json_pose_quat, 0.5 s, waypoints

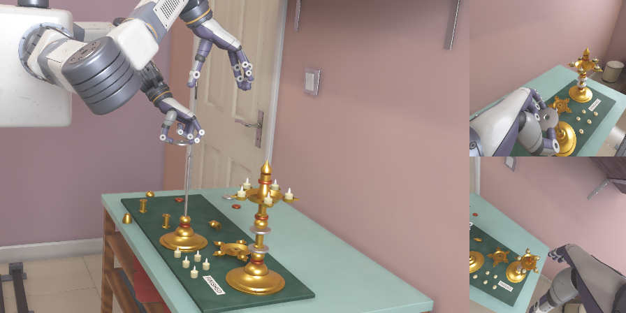R 392 -343 1294, 0 0 -100, 100 0 0, 96, tips 15 -12 123, 21 106 124, 4 106 125, -13 107 122, -28 104 102. L 423 -46 1082, -15 -41 -90, -94 33 0, 25, tips 16 -19 107, 16 -74 107, 6 -45 63, -10 -42 56, -22 -41 51. Base. Camera -83 -1474 1440, 41 88 -24, 91 -40 8
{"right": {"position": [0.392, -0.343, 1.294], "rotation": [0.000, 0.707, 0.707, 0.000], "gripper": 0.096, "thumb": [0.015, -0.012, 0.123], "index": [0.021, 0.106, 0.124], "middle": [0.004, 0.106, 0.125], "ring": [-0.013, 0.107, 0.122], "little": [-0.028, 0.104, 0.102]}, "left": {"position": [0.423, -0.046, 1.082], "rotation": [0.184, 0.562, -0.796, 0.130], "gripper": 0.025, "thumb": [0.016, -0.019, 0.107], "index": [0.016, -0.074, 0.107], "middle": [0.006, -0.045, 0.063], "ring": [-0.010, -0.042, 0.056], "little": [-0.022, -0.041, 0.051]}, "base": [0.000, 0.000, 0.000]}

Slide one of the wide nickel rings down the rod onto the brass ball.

{"left": {"position": [0.440, -0.078, 1.082], "rotation": [0.184, 0.563, -0.795, 0.130], "gripper": 0.009, "thumb": [0.017, -0.030, 0.104], "index": [0.018, -0.064, 0.104], "middle": [0.006, -0.045, 0.062], "little": [-0.021, -0.041, 0.051]}}
